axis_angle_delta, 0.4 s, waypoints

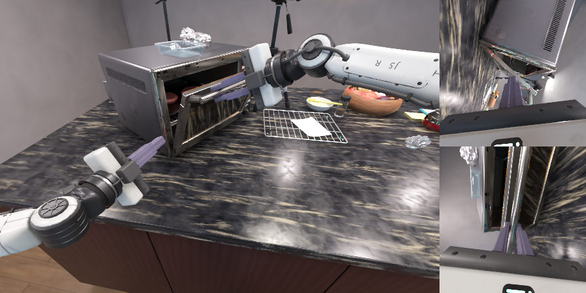R 661 102 281, 39 80 -46, -25 -39 -89, 19. L 536 242 185, 98 -17 -7, 14 45 88, 0. Camera 156 14 473, 79 13 -59, 16 -99 0

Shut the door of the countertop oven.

right position: 2.9 4.6 2.7; rotation: 0.77 -0.58 -0.28 3.3; gripper: 0.9
left position: 0.0 0.0 0.0; rotation: -0.36 -0.23 -0.90 0.1
